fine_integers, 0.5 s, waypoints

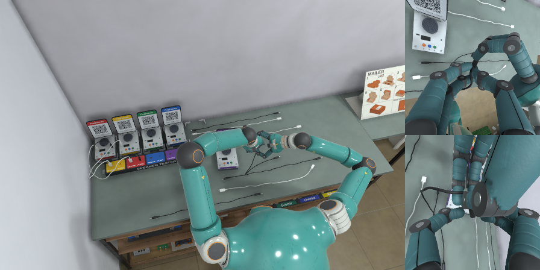R 493 -91 245, 45 70 -56, 77 1 64, 25, tips 0 -22 130, 12 20 130, -12 21 130. L 467 -82 266, 29 -36 -89, -4 -93 36, 0, tips 0 4 144, 12 -9 146, -12 0 145. Base. Camera -216 316 1388, 58 -12 -80, -22 -98 -1
49268,-9076,24466,-16078,-21932,-14501,2502,0,-2169,12956,1152,2024,13035,-1152,2062,13041,46737,-8198,26564,27352,186,4131,0,0,450,14438,1152,-856,14639,-1151,19,14475,0,0,0

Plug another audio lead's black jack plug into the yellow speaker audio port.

49983,-12100,23001,-16372,-22184,-13805,2510,0,-2160,12958,1152,1995,13045,-1152,2090,13033,47013,-7593,27034,27067,402,3965,0,0,-1340,13439,1151,741,13938,-1152,1187,13804,-14,-25,0
